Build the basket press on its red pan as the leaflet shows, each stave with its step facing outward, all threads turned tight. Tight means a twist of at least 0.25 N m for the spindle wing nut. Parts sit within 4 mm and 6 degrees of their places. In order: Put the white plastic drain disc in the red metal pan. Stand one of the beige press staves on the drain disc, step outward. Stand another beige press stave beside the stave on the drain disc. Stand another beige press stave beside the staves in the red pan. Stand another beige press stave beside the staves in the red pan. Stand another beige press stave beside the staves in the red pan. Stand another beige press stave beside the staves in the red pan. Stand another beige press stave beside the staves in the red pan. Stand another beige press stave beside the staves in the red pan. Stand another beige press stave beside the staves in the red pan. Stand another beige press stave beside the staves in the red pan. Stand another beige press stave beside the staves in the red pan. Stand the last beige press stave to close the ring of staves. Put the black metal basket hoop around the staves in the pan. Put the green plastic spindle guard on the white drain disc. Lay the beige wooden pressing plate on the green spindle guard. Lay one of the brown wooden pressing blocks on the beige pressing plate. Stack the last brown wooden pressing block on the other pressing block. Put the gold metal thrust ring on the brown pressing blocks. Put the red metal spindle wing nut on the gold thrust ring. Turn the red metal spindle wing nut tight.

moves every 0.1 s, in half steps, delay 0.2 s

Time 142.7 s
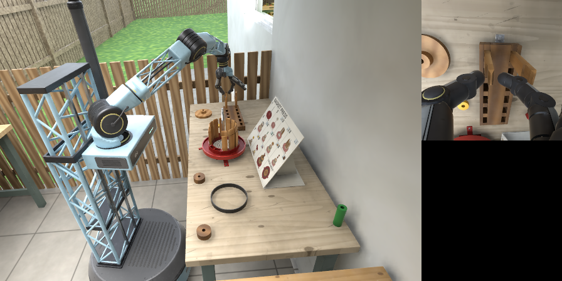C533 R512668667508600500599492507016t500478676i530625657m500518679r470624657e470566562

Rt500505500m500494499
Rt500505500m500494500
Rt500501500m500499500
Rt500505498i500497502m500491496r500498502
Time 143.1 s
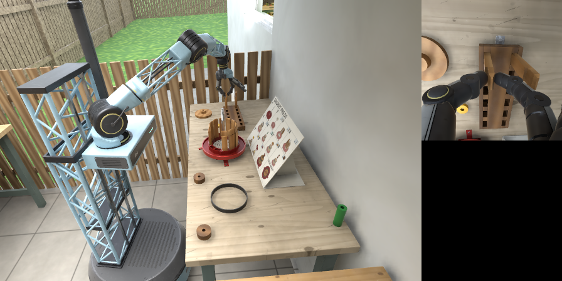C533 R512669667508600501599492507006t500483676i530625657m500512678r470624657e470567562

Rt500510495i500493506m500483491r500494505
Rt500514494i500493506m500478489r500493506
Rt500513494i500492506m500480490r500492506
Rt500514494i500492506m500479490r500492506
Ri500492506r500492506
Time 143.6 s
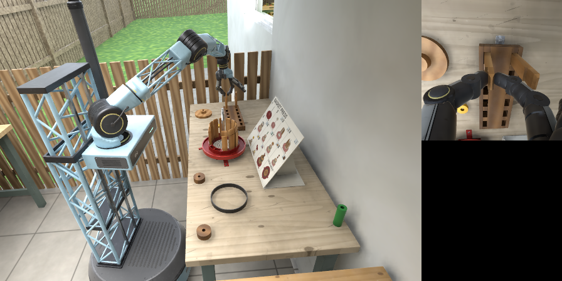C533 R512669667508600501599492507003t500484675i530618662m500511677r470619661e470567562

Ri500492505r500492505
Ri500492505r500492505
R500494498i500492505r500492505
R500472498i500492505r500492505
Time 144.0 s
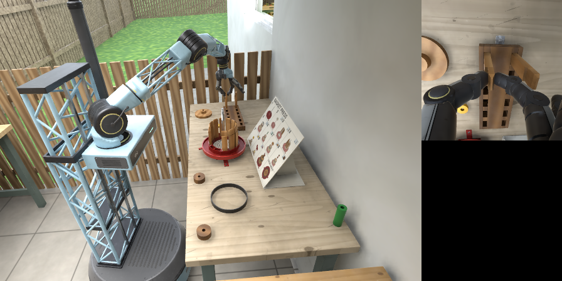C533 R512669667508600501599492507003t500484675i530610668m500511677r470611667e470567562

R500446496i500492504r500492505
R495418482500498500500i500493503r500492504
R493404460500496500500
R490410428500494500500i500496502e496420426
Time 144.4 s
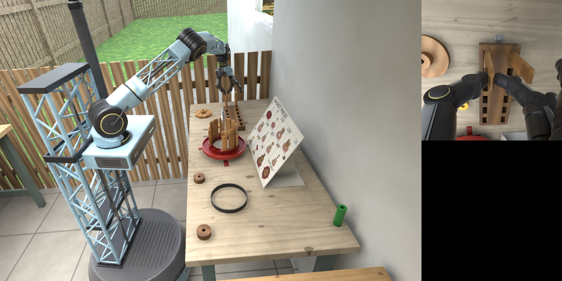C533 R512664667508600501599492507003t500484675i530601674m500511677r470601673e469564561

R483428400498490500500i500498501r500497501e497416404
R481446387498488502500
R478456381500486502500
R478464379500486502500
